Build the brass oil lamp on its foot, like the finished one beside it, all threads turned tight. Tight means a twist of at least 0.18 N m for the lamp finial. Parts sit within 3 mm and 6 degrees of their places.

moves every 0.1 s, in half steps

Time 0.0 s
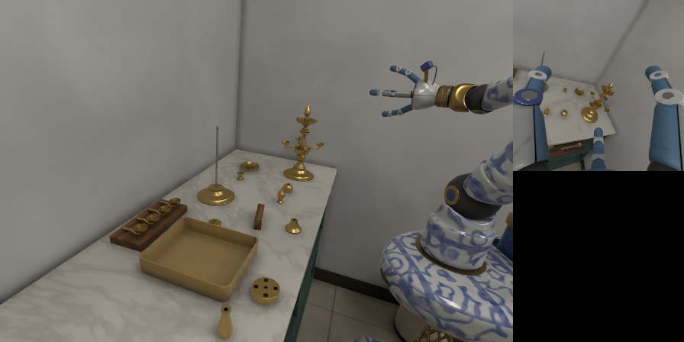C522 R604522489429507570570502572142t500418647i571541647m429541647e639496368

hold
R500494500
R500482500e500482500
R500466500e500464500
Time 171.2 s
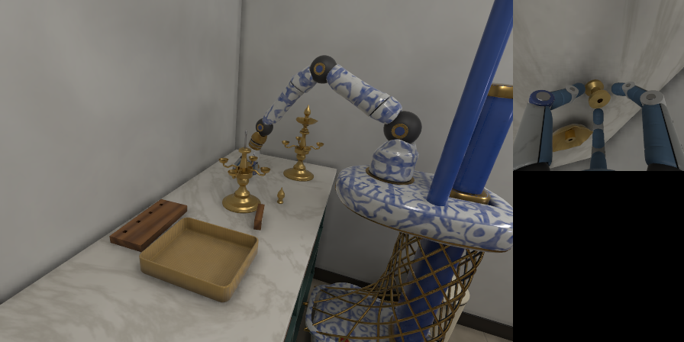C522 R491630559464593513413462532046t500469647i527515646m473515646e560510528

hold
Rt500505500i496498500m504498500
hold
Rt500505500i496498500m504498500
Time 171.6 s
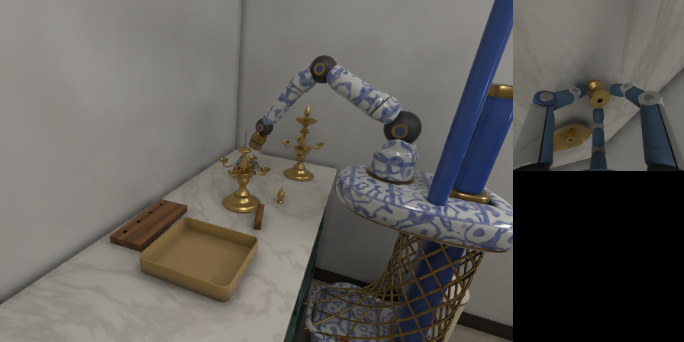C522 R491630559464593513413462532039t500473647i524514647m476513646e560510528

Rt500505500i496498500m504498500
Rt500505500i496498500m504498500
Rt500505500i496498500m504498500
Rt500505500i500500499m504498500
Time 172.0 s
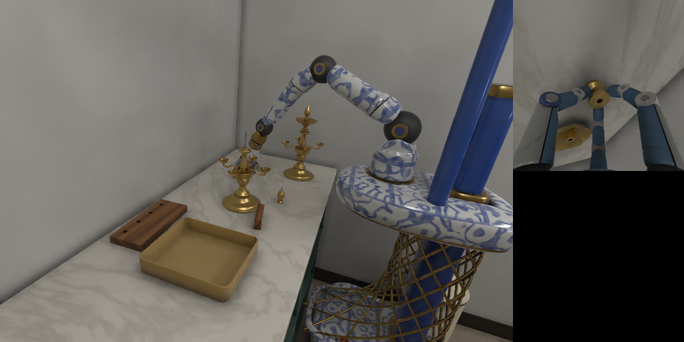C522 R491630559464593513413462532029t500479647i521512647m480512647e560510528

Rt500505500i501500500m500501500
Rt500505500m499500500
Rt500502499i496498499m504498499
Rt500505497i491495496m510494496
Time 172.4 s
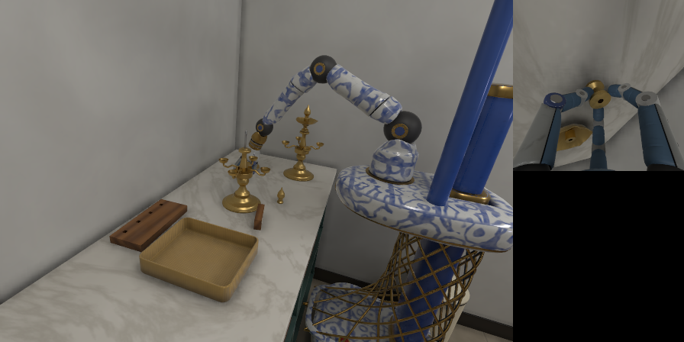C522 R491630559464593513413462532027t500483647i521512647m480511647e560510528

Rt500508496i486492494m515491493
Rt500510495i485493493m516491492
hold
hold
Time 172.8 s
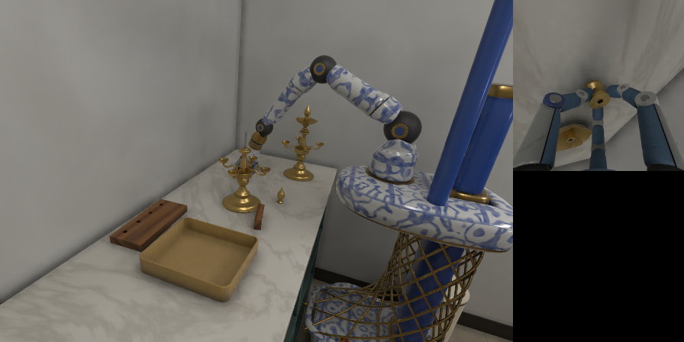C522 R491630559464593513413462532024t500484646i520511646m481510646e560510528

R500480500i485493494m517492492
R500460500t500510495i484493493
R501438502497496499500m517492491
R501422502494490501500m518492491
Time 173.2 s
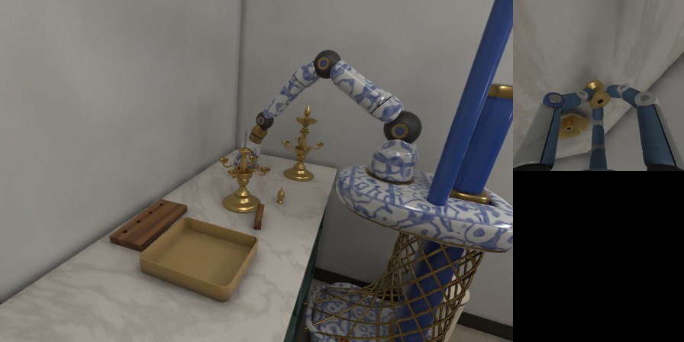C522 R491621559464593511412463530024t500484645i520511646m481510646e563506528

R501404490492488502500t500511495i482492491m520491490
R501394472495488503500t500512494i481491490m520491489
R499392453499490503500
R497396440503492501500i481492491
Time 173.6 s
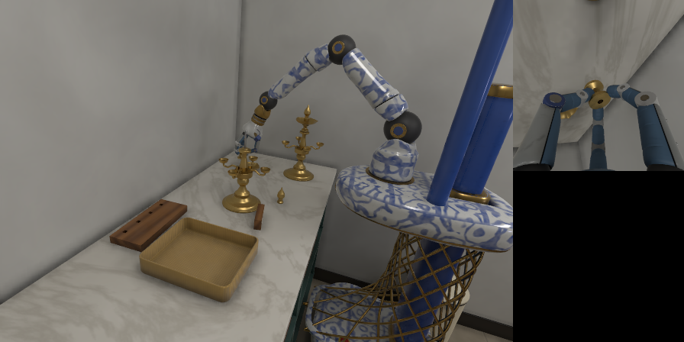C522 R491600552462592506411461524024t500484645i520511646m482510646e572493525

R496400431504494500500
R496402427504496500500
R497404424503496498500
R497408424503496498500
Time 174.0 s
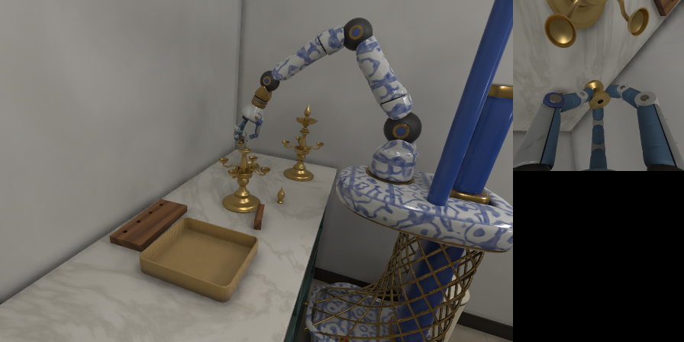C522 R490579537462592508410461520024t500484645i520511646m482510646e579481512

R496408422503496498500
R496408422
R496412427501496497500
R496420436499496498500
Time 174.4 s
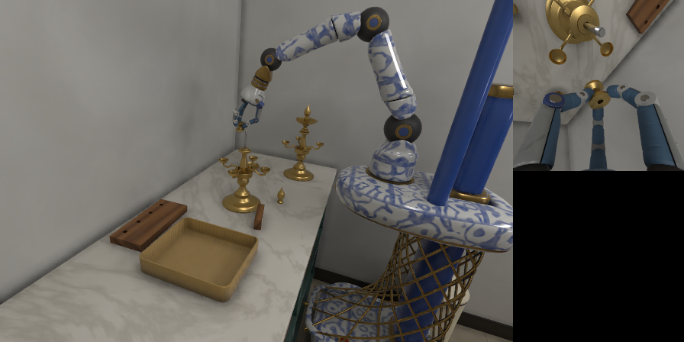C522 R489561521463592508409462517024t500484645i520511646m482510646e586474501

R496432447497496499500
R497444458
R498458471499498498500
R499472482
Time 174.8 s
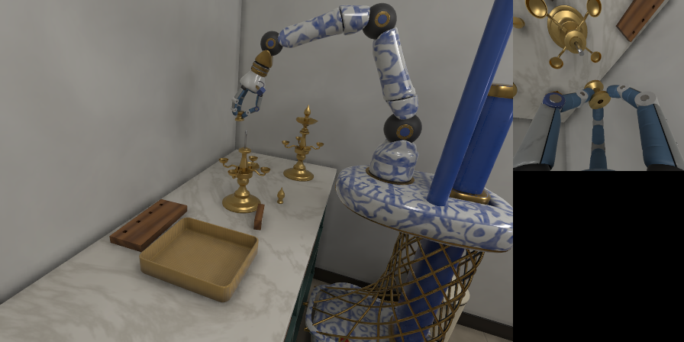C522 R489550513463593507409463516024t500484645i520511646m482510646e589472497

R500486491
hold
Rt500511495i480493491m521492489
R500498500
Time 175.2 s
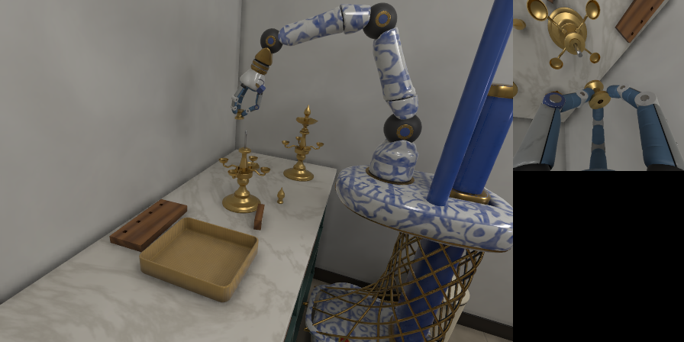C522 R488549513463593507409463516024t500484645i520511646m482510646e589472497

R503500496
R512506484499500503500
R522512470
R531516460500500504500
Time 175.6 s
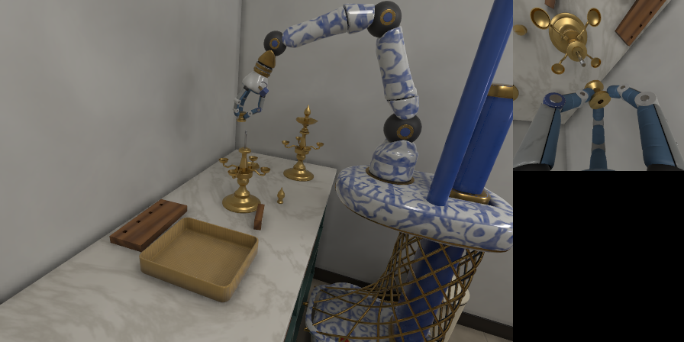C522 R491551508462592506409461516024t500485645i520511646m482510646e592471496

R531520457500500504500
R525520468
R514516481501500502500
R505514493
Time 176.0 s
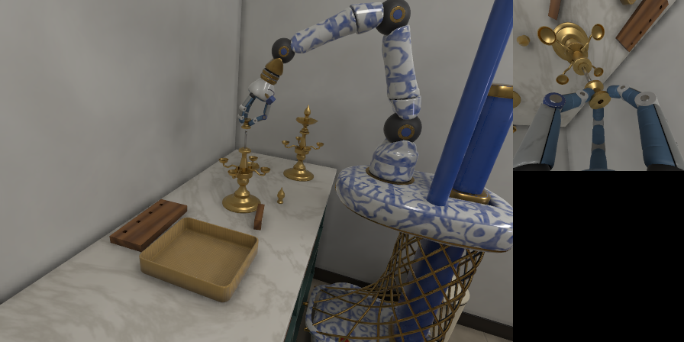C522 R496555502460591507410459516024t500485645i520511646m482510646e596469493

R502508499
R501508502
R500508500
R500510500
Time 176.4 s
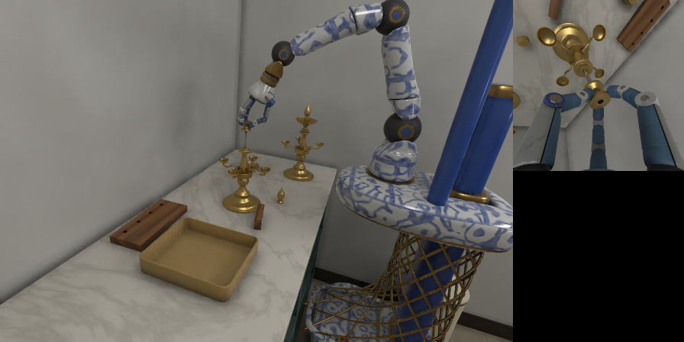C522 R496557502460591507410459516024t500485645i520511646m482510646e596469493

R500508500
R501504502
R500502500
hold
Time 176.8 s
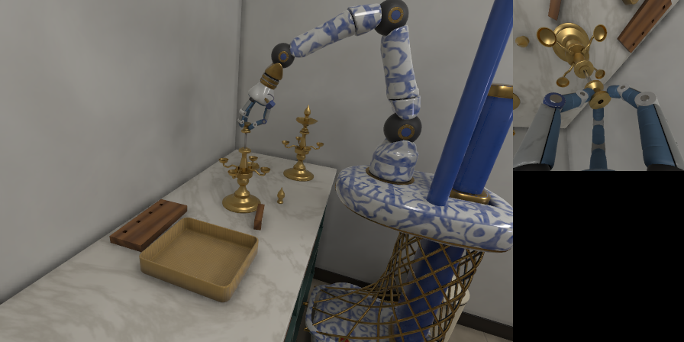C522 R496559502460591507410459516024t500485645i520511646m482510646e595469493

hold
R500516500
R500534500
R500548500t499510495i479493490m521492489
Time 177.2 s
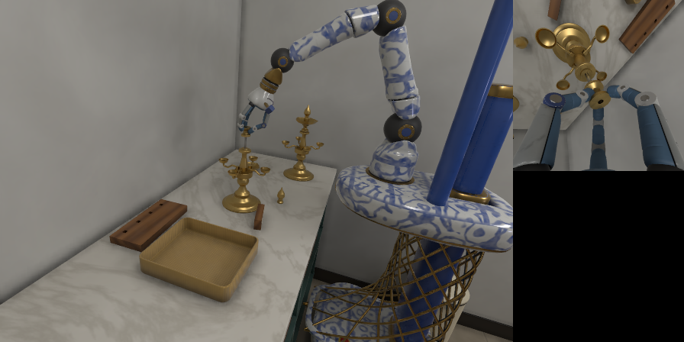C522 R496563502460591507410459516024t500485645i520511646m482510646e594470493

R500552500
R500544500
R500532500
R499522498
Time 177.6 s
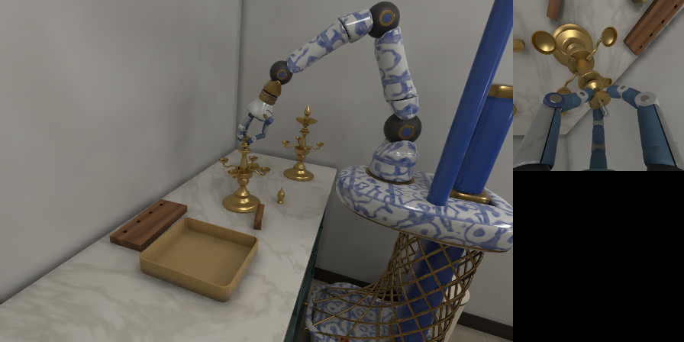C522 R496572503460591507410459516024t500485645i520512646m482510646e590472494

R499516498
R500508500
hold
Rt499509496
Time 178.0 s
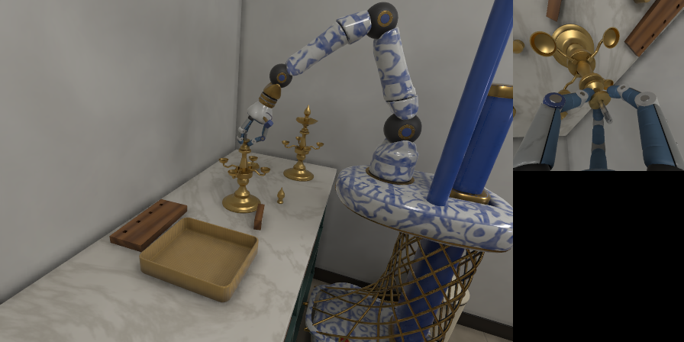C522 R496574502460591507410459516024t500485645i520512646m482510646e589472494

hold
hold
R500502500
R499506498
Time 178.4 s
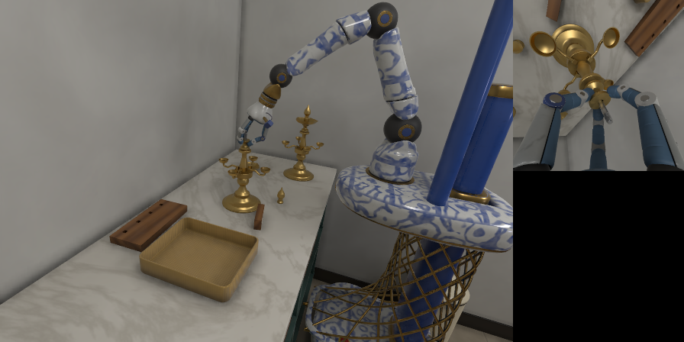C522 R496574503460591507410459516024t500485645i520512646m482510646e589472494

R499508498
R500498500
hold
hold
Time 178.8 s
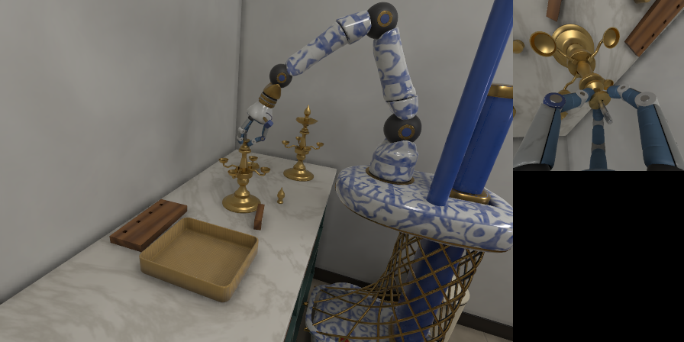C522 R496574502460591507410459516024t500485645i520512646m482510646e589472494

Rt499509496m522493489
hold
hold
Rt500504498i489496496m512496495
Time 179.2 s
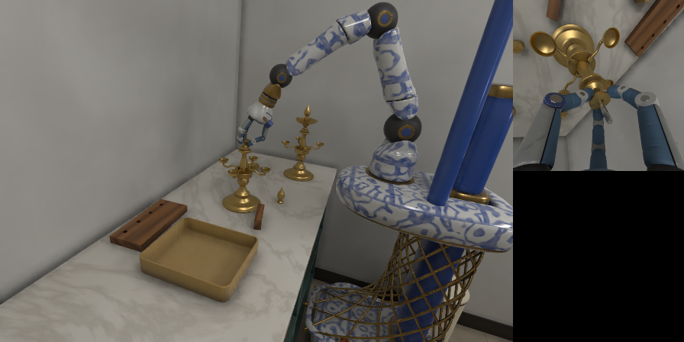C522 R496574502460591507410459516024t500484645i520512646m482510646e589472494

Rt500500499i499500500m501500500
Rt500499500i501501500m499500500
Rt500499500i501501500m499501500
Rt500498500i501501500m499501500
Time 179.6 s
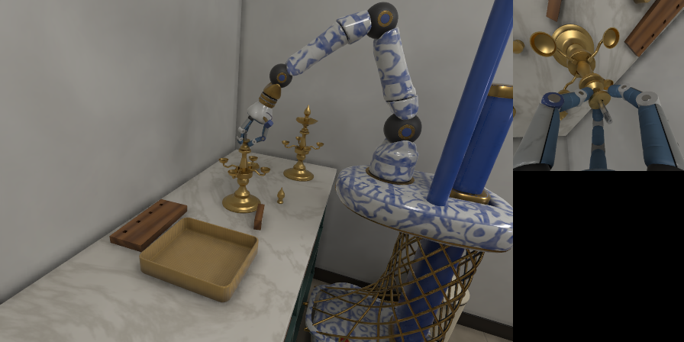C522 R496574502460591507410459516028t500482646i522513646m479511647e589472494

Rt500498500i502501500m498502500
Rt500489501i507504500m493505500
R500500500t500489501m494504500
Rt500491500i504502500
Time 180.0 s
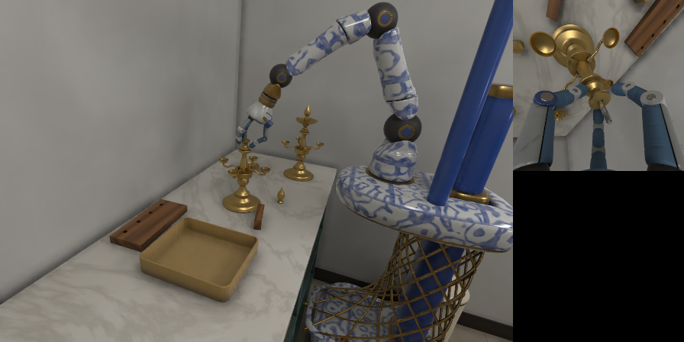C522 R496574502460591507410459516044t500472647i527516646m474515647e589472494

Rt500496500i500500501m499501500
R500500500i499499500
hold
hold
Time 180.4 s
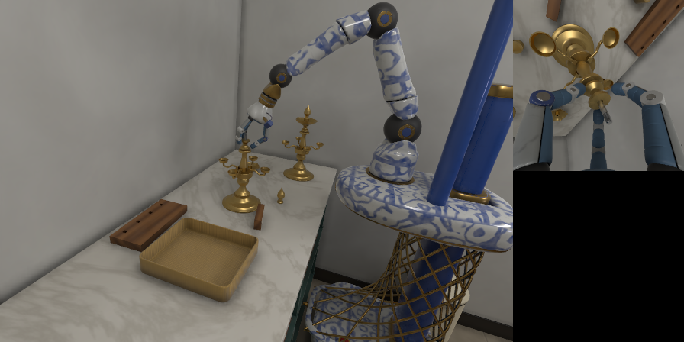C522 R496574502460591507410459516046t500469646i527515647m473516647e589472494

hold
R500480500
R500458500
R503440501
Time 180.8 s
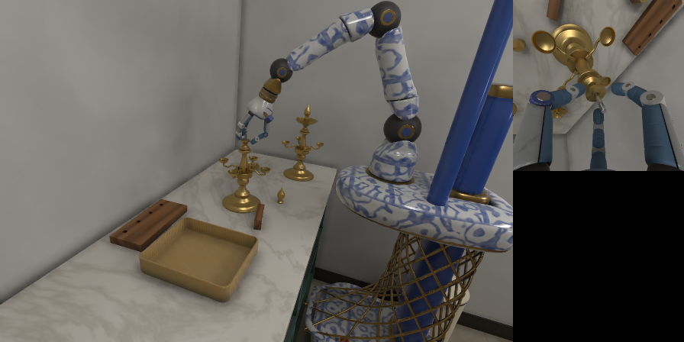C522 R496568502460591507410459516046t500469646i527515647m473516647e591471494

R501434502t500502500i498499500m503498500
R499444503t500505500i496498500m504497500
R498462505i496498500m504498500
R500482521497502499500t500506498i492496497m508496497
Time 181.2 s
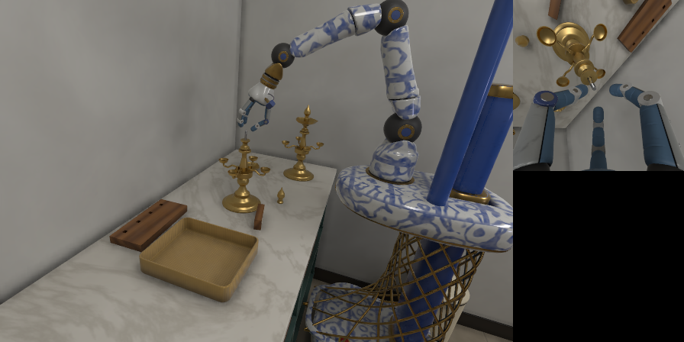C522 R496558503460591507410459516037t500474646i523513646m477513647e595469493

R498500542497506499500t500501500i498499500m501499500
R498516567497510499500t500504499i495497498m506497498
R498526588499512498500t500509497i489494495m511494495
R500538603499514498500t500499501i502501501m498501501
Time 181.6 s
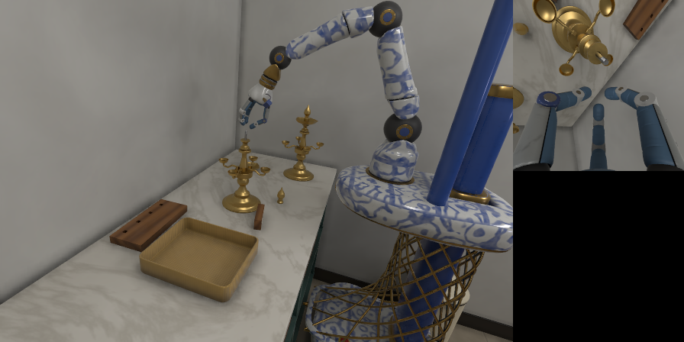C522 R496562518461592508411461523019t500481644i514509643m486508643e593471497

R499548610500514500500t500495502
R501558609500516500500
R502564606499516498500
R503572601501516497500
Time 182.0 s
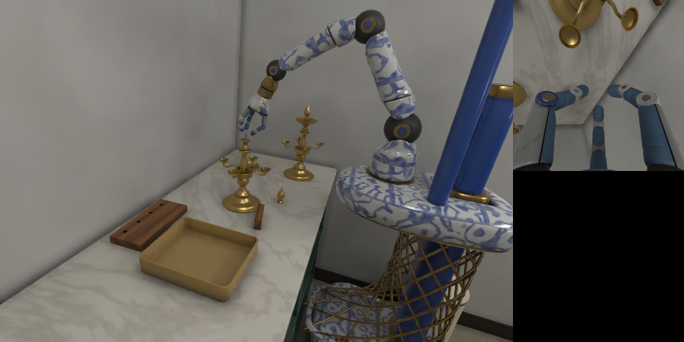C522 R496574541464592511414462533034t500475647i522513646m479512646e585476506

R504578594501514497500
R506584588500514496500
R505588587498512492500
R505592584496512489500
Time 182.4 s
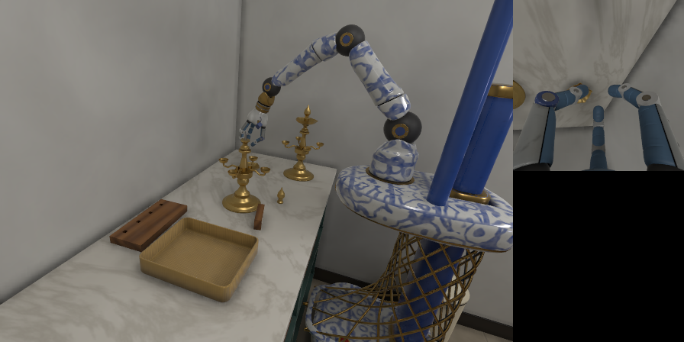C522 R497592560470594513415467542034t500475647i522513646m478512647e576486517

R506592581495512487500
R506590581493512483500
R505588584492512482500
R503580580490510483500
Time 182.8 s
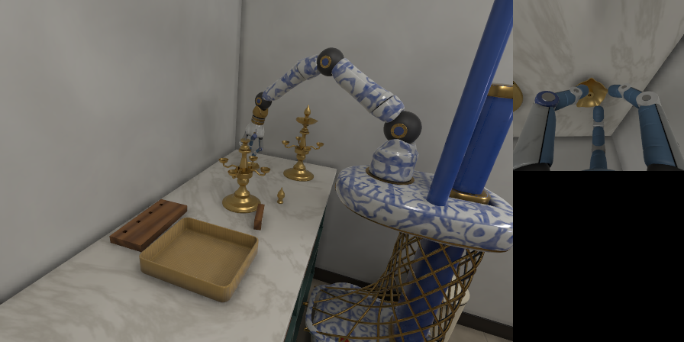C522 R498611577483598509416480551034t500475647i522513646m478512647e565503530

R505572575490510483500
R504560564491508484500
R502548554493506488500
R500532537496504493500
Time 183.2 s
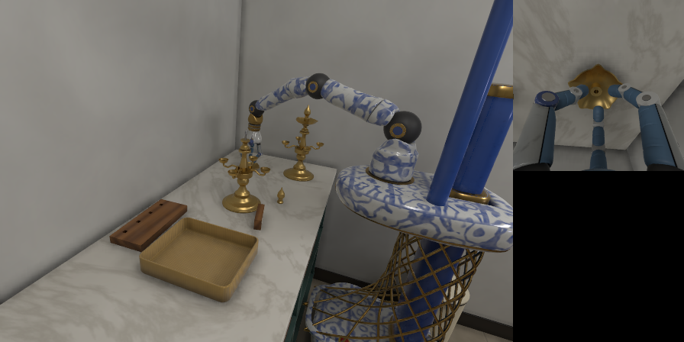C522 R499623590494600503417493556034t500475647i522513646m478512647e560526539

R500524525498504497500
R500512512499502498500
hold
hold
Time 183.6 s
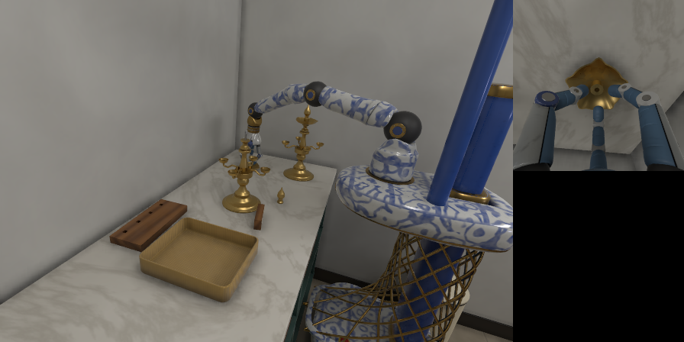C522 R499626592496600502418495557034t500475647i522513646m478512647e560533542

hold
hold
R502516499
R503530498502500499500
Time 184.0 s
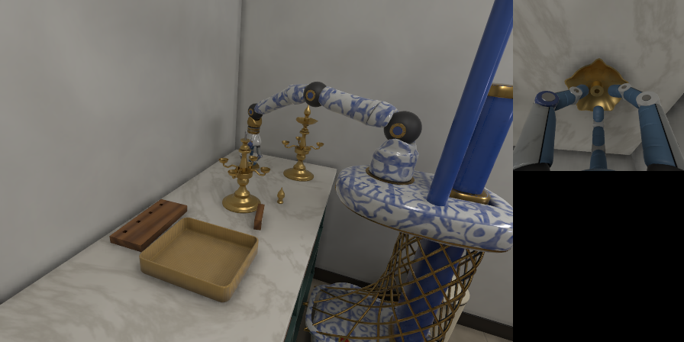C522 R500628592496600502418495557034t500475647i522513646m478512647e560534542

R503532498
R501522497
R502512499
R500504500
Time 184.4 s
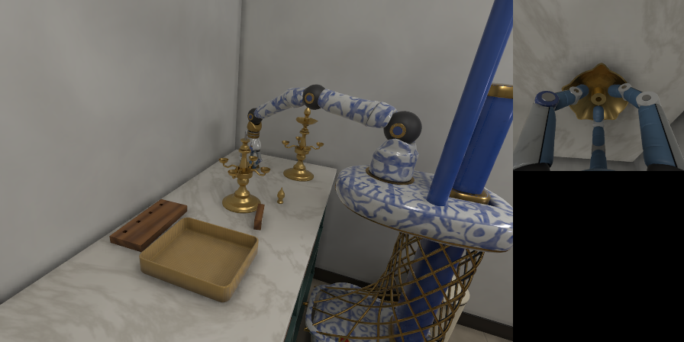C522 R500632592496600503418495557034t500475647i522513646m478512647e559536541

hold
hold
Rt500505500i496498500m504498500
hold
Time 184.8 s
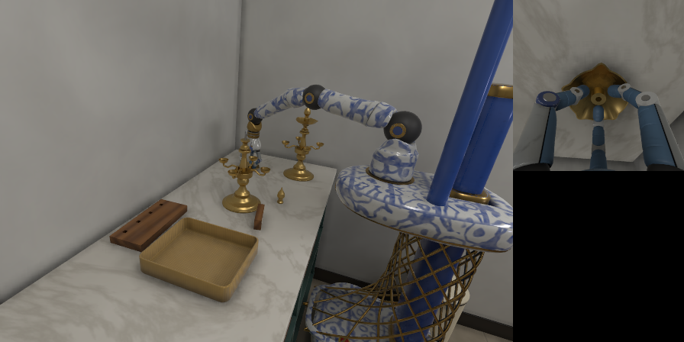C522 R500632592496600503418495557030t500477647i520512646m480512647e559536542

Rt500505500i496498500m504498500
Rt500505500i496498500m504497500
Rt500505500i496498500m504497500
Rt500505500i496497500m504497500
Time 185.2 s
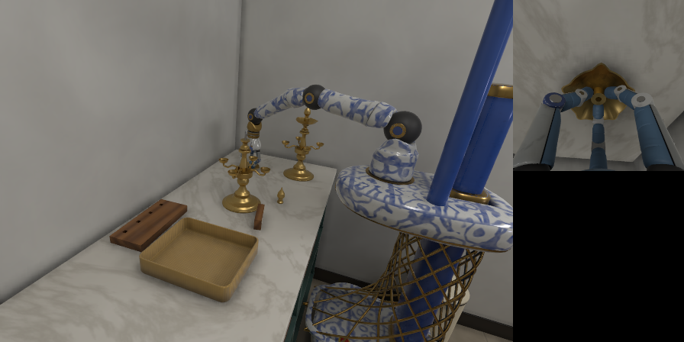C522 R500632592496600503418495557020t500483647i516510647m484509647e559536542

Rt500500499i496497500m501500500
Rt500505498i495497497m506497497
Rt500512494i486492492m515491491
Rt500515493i484490490m518490489
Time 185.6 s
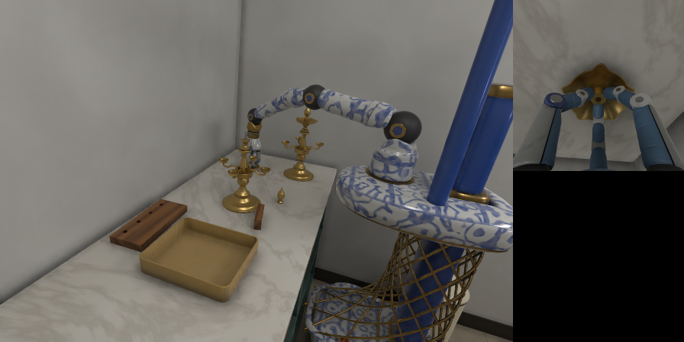C522 R500632592496600503418495557017t500484646i514509646m486508646e559536542

Rm517490490
hold
Ri484490490
Rt500514493i483490490m517489490
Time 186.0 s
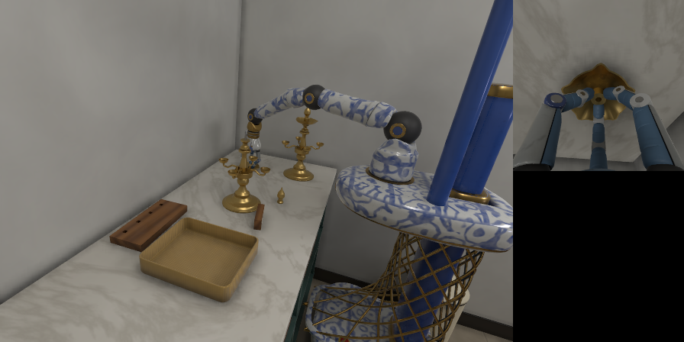C522 R500632592496600503418495557016t500484646i514509646m486509646e559537542

hold
R500490500t500515493i482489489m518488489
R500474500t500515492m518488488
R500460496t500516492i482489488m519488488
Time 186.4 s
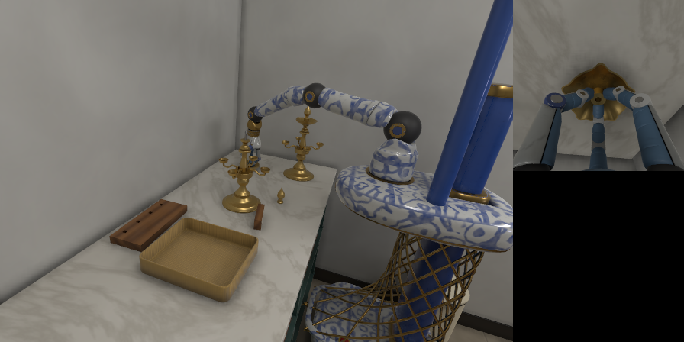C522 R500629592496600503418495557016t500484646i514509646m486508646e559535541

R501454486501498502500t500517491i481488487m520487487
R499448469503494505500t500519490i478487485m522486485
R495438450504490507500i479487486
R494428435505488509500
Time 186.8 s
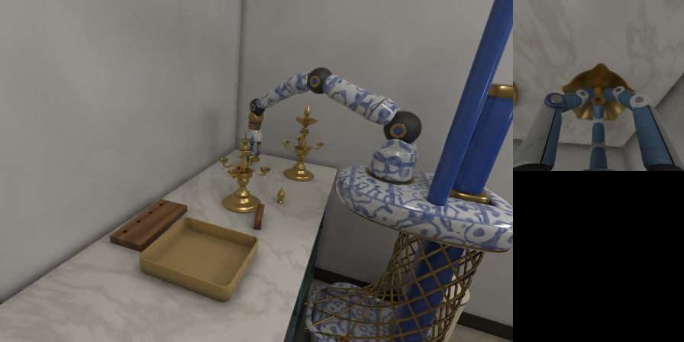C522 R499618584492599505415490552016t500484646i513509646m486508646e561520537

R491420425507486508500
R490416421507484508500
R487412418505484509500
R485412419504484507500
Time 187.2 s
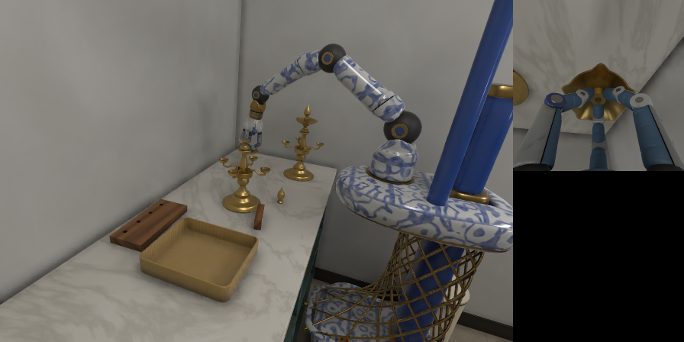C522 R497600567484598509411482542016t500484646i513509646m486508646e566500526

R483412420503484505500
R481414421502484503500
R480412422501484502500
R480412422499484498500
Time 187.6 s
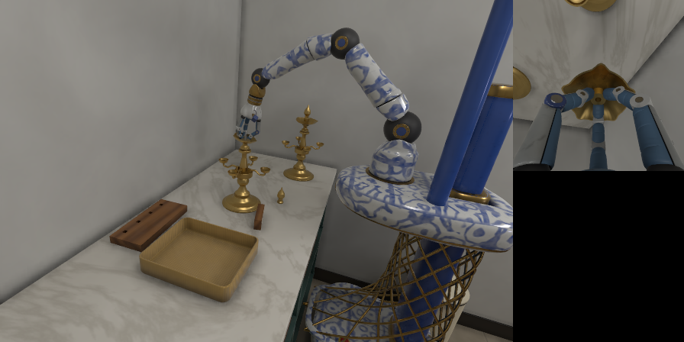C522 R492582551481598509407479531016t500484646i513509646m486508646e571488515

R481414421497484495500
R484418417497482490500
R484420413496482489500
R489428415496482489500
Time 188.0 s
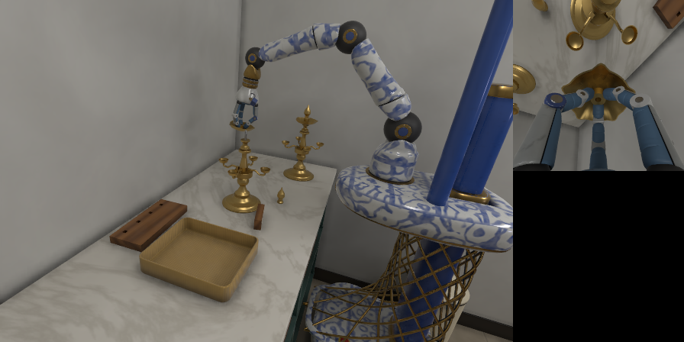C522 R489565533486599504403485519016t500484646i513509646m486508646e573484508

R494438419495484487500
R498452426496486489500
R499464436497488490500
R501472452496492493500
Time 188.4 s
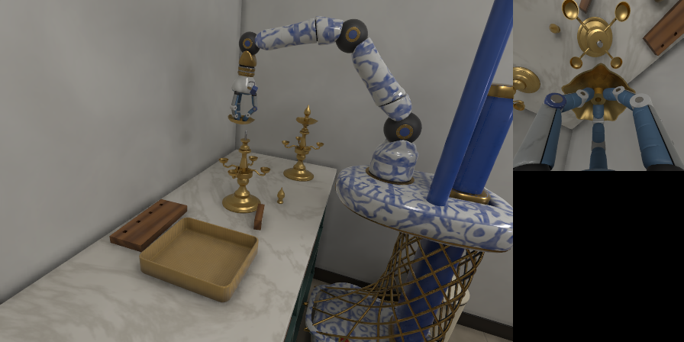C522 R489556518493600501401493510016t500484646i513509646m486508646e572483503

R500478468498496497500
R501486481499498498500
hold
hold
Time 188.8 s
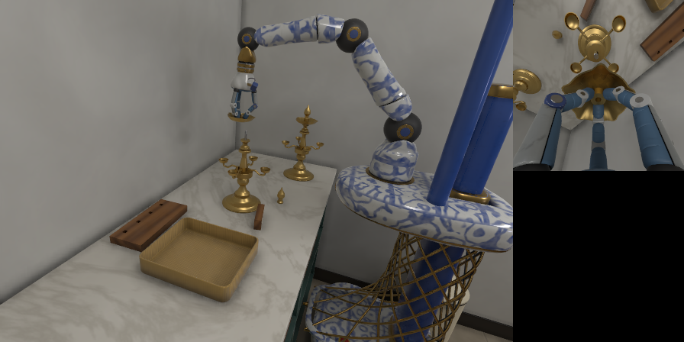C522 R489554514494600500401494508016t500484646i513509646m486508646e572483501

hold
R500498500
R501498497
R510502481501500497500i480486486m522485485
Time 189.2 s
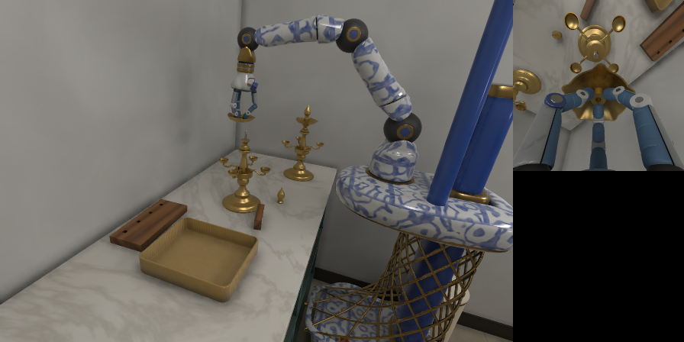C522 R489554514495600500401495508016t500484646i513509646m486508646e572483501

R518504463503500496500
R525504447504500495500
R525506447503500494500
R520510462
